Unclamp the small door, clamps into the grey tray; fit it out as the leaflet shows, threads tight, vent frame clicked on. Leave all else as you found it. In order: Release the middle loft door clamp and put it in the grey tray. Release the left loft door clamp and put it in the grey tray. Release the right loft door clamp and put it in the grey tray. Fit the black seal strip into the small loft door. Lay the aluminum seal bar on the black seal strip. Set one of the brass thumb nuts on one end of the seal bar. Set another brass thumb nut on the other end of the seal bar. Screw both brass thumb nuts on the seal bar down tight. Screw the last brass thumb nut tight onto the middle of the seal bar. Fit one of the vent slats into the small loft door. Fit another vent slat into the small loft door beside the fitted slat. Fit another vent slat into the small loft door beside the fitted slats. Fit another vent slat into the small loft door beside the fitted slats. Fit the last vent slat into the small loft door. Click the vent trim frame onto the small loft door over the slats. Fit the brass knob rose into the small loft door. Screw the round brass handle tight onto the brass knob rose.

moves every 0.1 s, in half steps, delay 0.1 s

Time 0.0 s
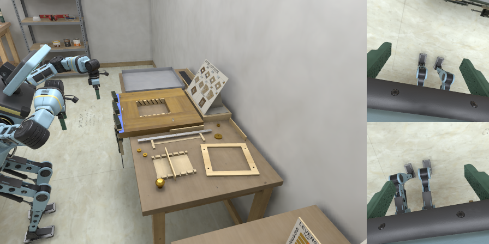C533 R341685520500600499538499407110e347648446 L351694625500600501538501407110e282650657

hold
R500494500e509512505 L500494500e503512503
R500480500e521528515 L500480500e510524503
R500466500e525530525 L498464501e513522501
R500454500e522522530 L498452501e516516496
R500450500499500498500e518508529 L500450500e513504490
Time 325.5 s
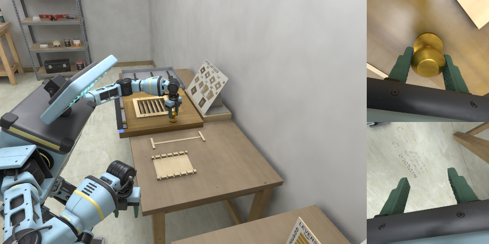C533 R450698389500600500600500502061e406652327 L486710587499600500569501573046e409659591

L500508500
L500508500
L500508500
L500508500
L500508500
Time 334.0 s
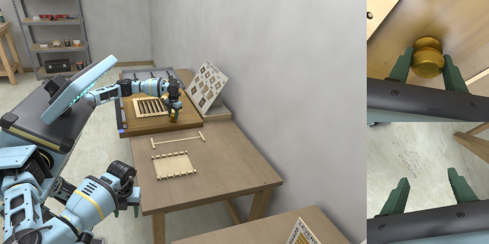C533 R450698389500600500600500502061e406652327 L486712587500600501570501428046e409661591

L500500500500616500500
L500500500500616500500
L500500500500616500500
L500500500500616500500e498496501
L500500500500616500500
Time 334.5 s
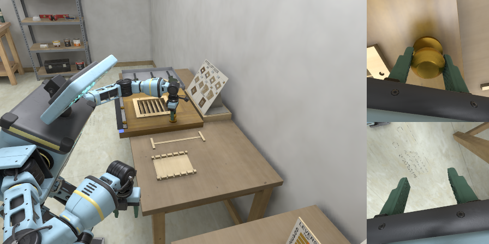C533 R450698389500600500600500502061e406651327 L486712587500600500468500405046e409660591

L500500500500616500500
L500500500500616500500
L500500500500616500500e498496501
L500500500499614498500
L500500500500614500500
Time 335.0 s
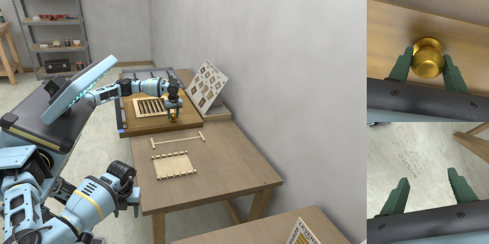C533 R450698389500600500600500502061e406652327 L486713587500600500401500484046e409660591

L500500500500616500500e500494500
L500500500499616498500
L500500500499616498500
L500500500499590498500
L500500500499544498500
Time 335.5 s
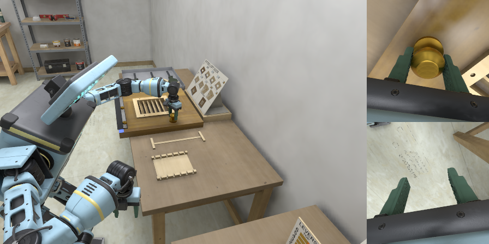C533 R450698389500600500600500502061e406652327 L486713587499600500439499579046e409659591

hold
hold
L500500500500500500520
hold
hold
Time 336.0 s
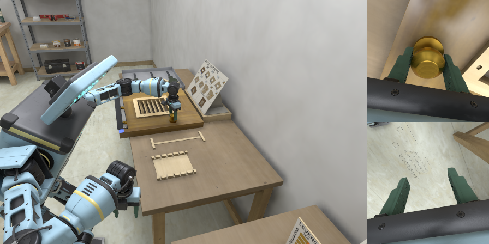C533 R450698389500600500600500502061e406652327 L486713587499600501448499585054e409660591

hold
L500500500499492498500
L500500500499450498500
L500500500500408500500e500496500
L500500500501388502500
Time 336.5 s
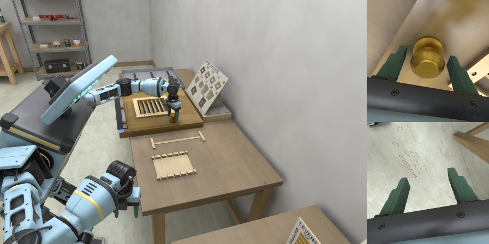C533 R450698389500600500600500502061e406652327 L486713587500600500428500569066e408660592

L502500499500384500500
L500502500500384500500
L500500500498386501500e502498499
L500500500498386501500
L500500500500384500500
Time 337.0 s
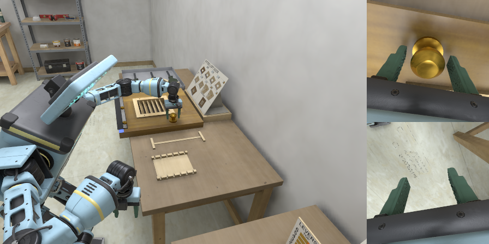C533 R450698389500600500600500502061e406652327 L486713587500600500405500469066e409660591

L500500500500384500500
L500500500500386500500e498496501
L500500500500386500500
L500498500498384501500
L500500500498384501500
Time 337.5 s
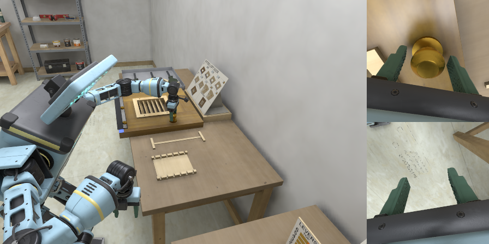C533 R450698389500600500600500502061e406652327 L486713587500600501484501401066e409660592

L500500500500384500500e498498501
L500500500500384500500
L500500500500386500500
L500502500498386501500
L500500500498384501500e500498500
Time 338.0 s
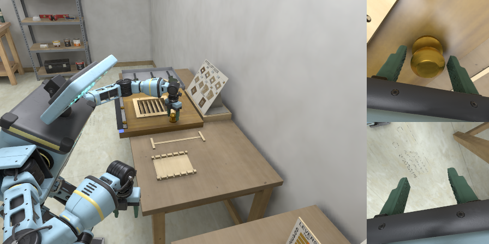C533 R450698389500600500600500502061e406652327 L486713587500600501580500440066e409661591

L500500500500384500500
L500500500500386500500
L500500500500386500500
L500500500500384500500e498496501
L500500500500384500500
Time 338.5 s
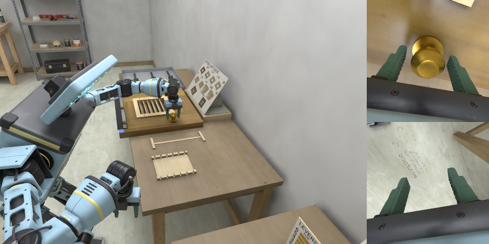C533 R450698389500600500600500502061e406652327 L486713587500600501590500544066e409661591

L500500500500392500460
L500502500500434500460
L500500500500476500460
L500498500500496500460
L500498500500508500490
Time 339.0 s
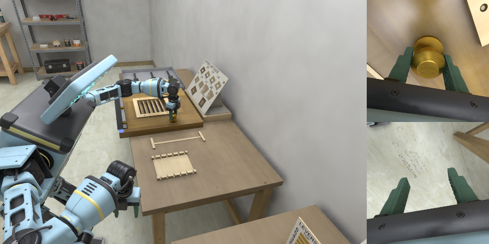C533 R450698389500600500600500502061e406651327 L486713587500600501547499588046e409661591

L500498500500550500490
L500498500500592500490e498494501
L500498500500612500500
L500498500500616500500
L500498500500616500500
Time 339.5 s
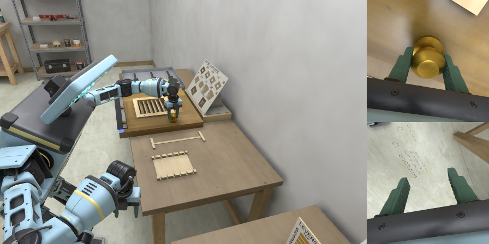C533 R450698389500600500600500502061e406651327 L486713587500600501592500539046e409661591

L500498500500616500500e498492501
L500498500500616500500
L500498500500614500500
L500498500500614500500
L500498500500616500500
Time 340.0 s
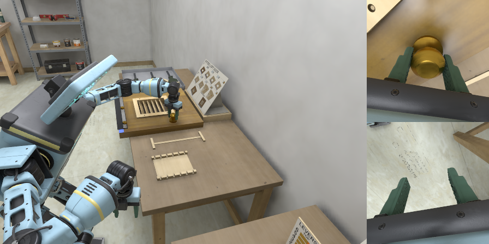C533 R450698389500600500600500502061e406652327 L486713587500600500577500436046e409660591

L500498500500616500500e500494500
L500498500500616500500
L500500500500616500500
L500498500499616498500
L500500500499616498500e501494502
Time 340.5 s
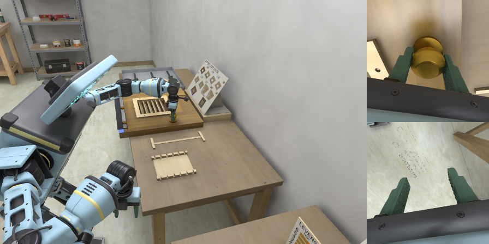C533 R450698389500600500600500502061e406652327 L486713587500600500478500402046e409660591

L500500500500616500500
L500500500502614499500
L500500500502614499500
L500500500502616499500e500496500
L500500500499616498500
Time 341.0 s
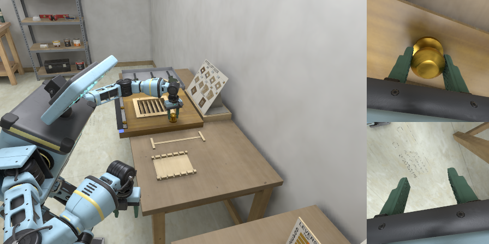C533 R450698389500600500600500502061e406652327 L486713587499600500404500474046e409660591

L500500500499616498500
L500500500501616497500
L500500500501616497500e499496503
L500500500499608498500
L500500500499566498500
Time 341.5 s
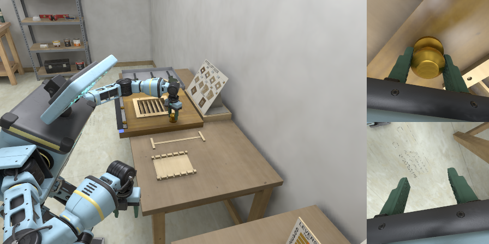C533 R450698389500600500600500502061e406652327 L486713587500600501432499573046e409660591

L500498500499524498500
hold
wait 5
L497496499
hold
hold
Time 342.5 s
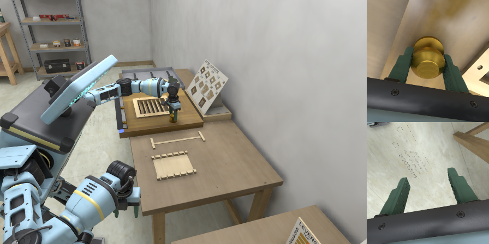C533 R450698389500600500600500502061e406652327 L486713587500600501448499585046e409660592

hold
L499496498498500501520
hold
hold
hold
L501502502500474500500
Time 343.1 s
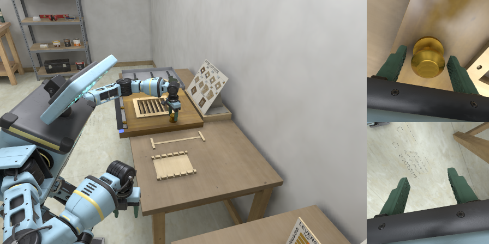C533 R450698389500600500600500502061e406652327 L486712587500600500448500585066e409660591

L500502500500426500500
L498500501500394500500e496500501
L498500501500386500500
L500500500500386500500
L502502499500386500500e500498500
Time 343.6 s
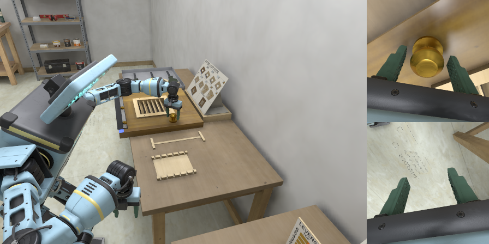C533 R450698389500600500600500502061e406651327 L486712587500600500406500533066e408660592

L500500500500384500500
L500498500498384501500
L500500500498386501500
L500500500500386500500e500498500
L500500500500384500500
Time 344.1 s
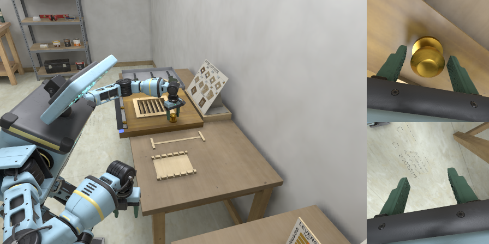C533 R450698389500600500600500502061e406652327 L486713587500600500427500432066e409661592

L500500500498384501500
L500500500498384501500e500498500
L500500500500384500500
L500500500500386500500
L500500500498386501500
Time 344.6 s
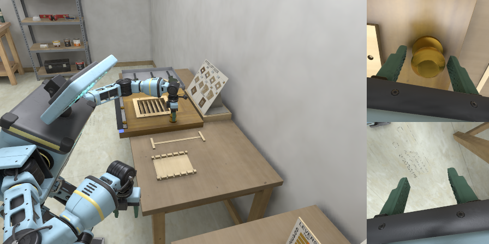C533 R450698389500600500600500502061e406652327 L486713587500600500527500404066e409660592

L500500500498384501500e502498499
L500500500500384500500
L500500500500384500500
L498500501498386501500
L500500500498386501500e498496501
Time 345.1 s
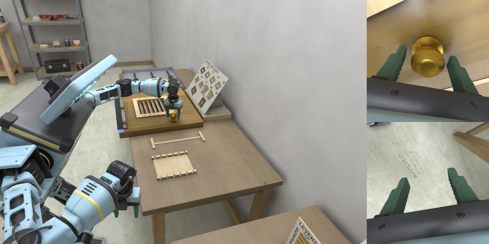C533 R450698389500600500600500502061e406651327 L486713587500600500598500480066e409661592

L500500500500384500500
L500500500500384500500
L500500500500386500500
L500500500500412500460
L500500500500456500460
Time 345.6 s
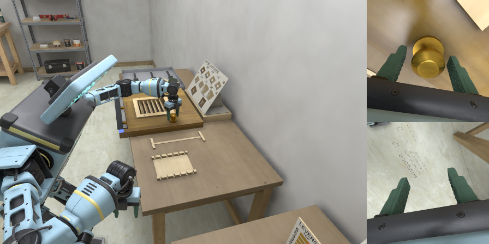C533 R450698389500600500600500502061e406652327 L486713587500600500564500577066e409661592

L500500500500488500460
L499500498500500500460
L500500500500502500490
L500500500500502500490
L500500500500526500490e500494500
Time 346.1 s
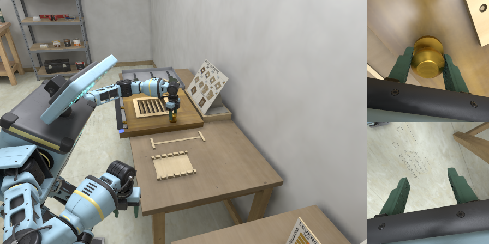C533 R450698389500600500600500502061e406652327 L486713587500600500547499588046e409662592

L500500500500572500500
L499500498500604500500
L499500498500614500500e498498501
L499500498500616500500
L499500498500616500500
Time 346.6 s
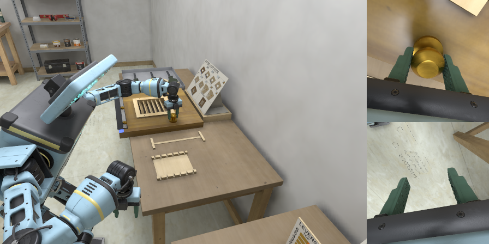C533 R450698389500600500600500502061e406651327 L486713588500600500592500538046e409661592

L499500498502616499500e503496501
L499500498502616499500
L499500498500616500500
L497500499500616500500e496498501
L497500499500616500500
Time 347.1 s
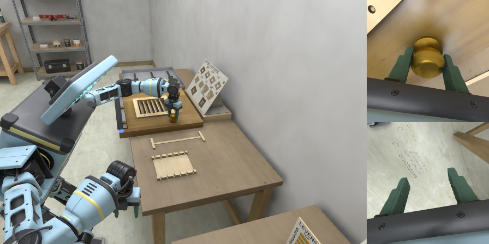C533 R450698389500600500600500502061e406652327 L486713588500600501577500436046e409661591

L497500499500616500500
L497500499500616500500e496498501
L497500499500616500500
L497500499500614500500
L497500499500614500500e496498501
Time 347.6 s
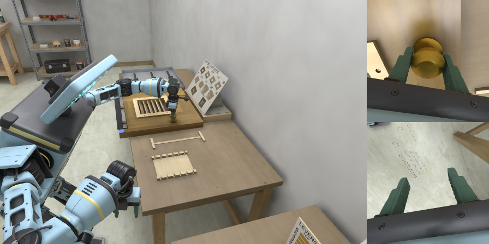C533 R450698389500600500600500502061e406651327 L486713587500600500478500403046e409660591

L498500501500616500500
L498500501502616499500
L498500501502616499500e496498501
L498500501502616499500
L498500501502616499500
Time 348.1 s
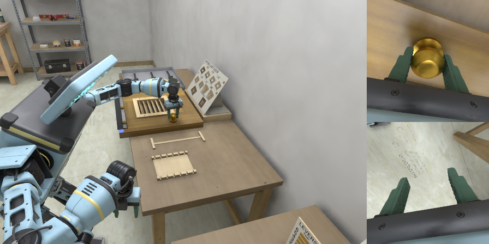C533 R450698389500600500600500502061e406651327 L486713587500600500403500475046e409660591

L498500501501614497500e495498504
L498500501499614498500
L500500500499616498500
L500500500499590498500
L500500500499544498500
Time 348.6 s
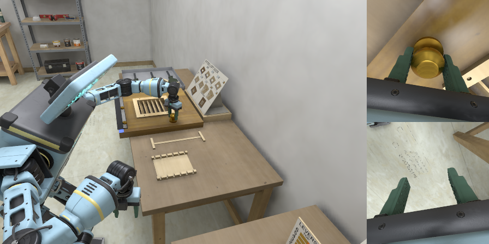C533 R450698389500600500600500502061e406651327 L486713587499600501433499574046e409660591

Le497492503
hold
hold
hold
L500500500499500498520
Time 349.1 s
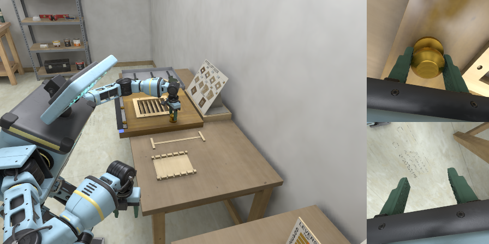C533 R450698389500600500600500502061e406652327 L486713587500600501448499586046e409659592

hold
hold
hold
L500500500498474501500
L500500500498426501500
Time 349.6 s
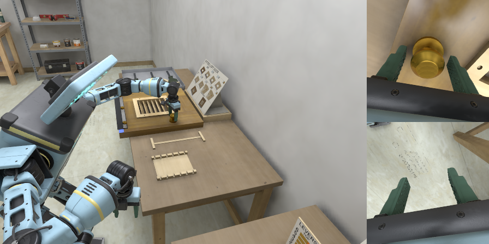C533 R450698389500600500600500502061e406652327 L486713587500600501448500586066e408659592

L500500500500396500500
L500500500501386502500
L500500500500384500500e500496500
L500500500500384500500
L500500500498386501500
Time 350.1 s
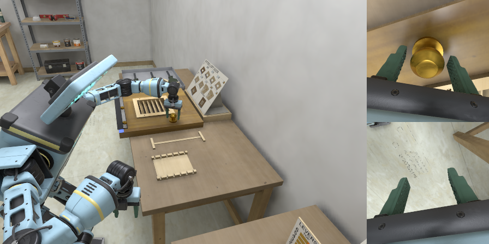C533 R450698389500600500600500502061e406651327 L486713587500600501401500512066e409660592

L500502500498386501500
L500500500500384500500e498500501
L500500500500384500500
L500500500500384500500
L500500500498384501500e500500500
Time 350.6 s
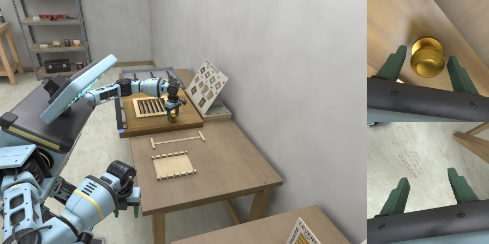C533 R450698389500600500600500502061e406651327 L486713587500600500443501418066e408660592

L500500500498386501500
L500500500500386500500
L500500500501384502500e504496499
L500500500498384501500
L500498500500386500500
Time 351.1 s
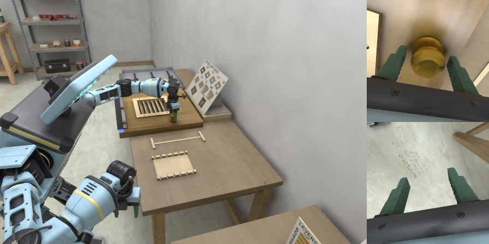C533 R450698389500600500600500502061e406652327 L486713587500600501547501412066e409660591

L498500501500386500500
L500502500500384500500e500498500
L500500500500384500500
L502498499500384500500
L500500500500386500500
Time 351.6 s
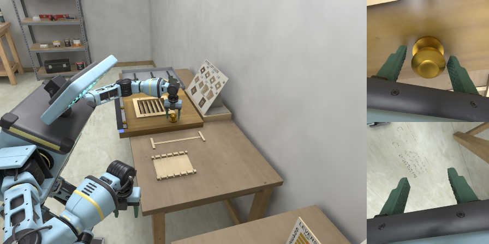C533 R450698389500600500600500502061e406652327 L486713587500600501600500501066e409660592

L500500500500386500500e500498500
L500502500500384500500
L500500500499410498460
L500500500500458500460
L500500500500490500460
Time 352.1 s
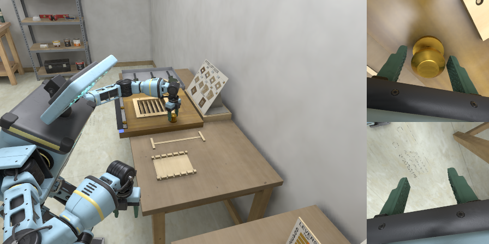C533 R450698389500600500600500502061e406652327 L486713587500600500552500585057e409661592

L499500498500500500460
L500500500500500500490
L500500500500500500490
L500500500500524500490
L500500500500568500500
L499500498500598500500e498496501
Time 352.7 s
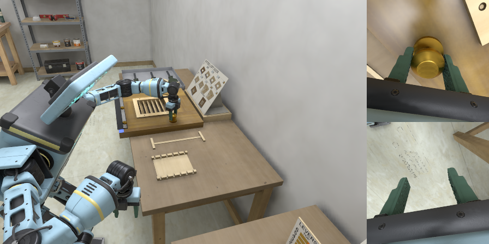C533 R450698389500600500600500502061e406652327 L486713588500600501554500584046e409661591

L499500498500608500500
L499500498500608500500
L499500498500608500500
L499500498500608500500e496494501
L499500498500610500500
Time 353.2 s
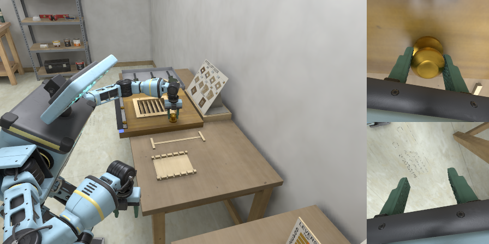C533 R450698389500600500600500502061e406651327 L486713588500600500600500502046e409661591

L499500498500610500500
L499500498500608500500
L497500499500608500500e494496502
L497500499500608500500
L497500499500608500500
